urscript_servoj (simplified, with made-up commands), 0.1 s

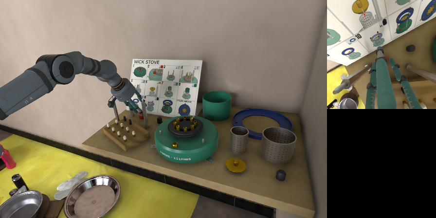R joints -10 5 71 47 -27 41 -9, 861 33 49, 48 -12 -87, 19 -95 24, 53. Torso joints 742. Base. Camera 123 -539 523, 76 45 -46, 46 -88 -11
servoj([-0.1686, 0.0821, 1.2323, 0.8198, -0.4744, 0.7093, -0.1587])
rq_move(149)
set_torso([0.742])
set_base([0.000, 0.000, 0.0000])

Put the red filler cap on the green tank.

servoj([-0.1565, 0.0677, 1.2957, 0.7428, -0.4782, 0.7300, -0.1781])
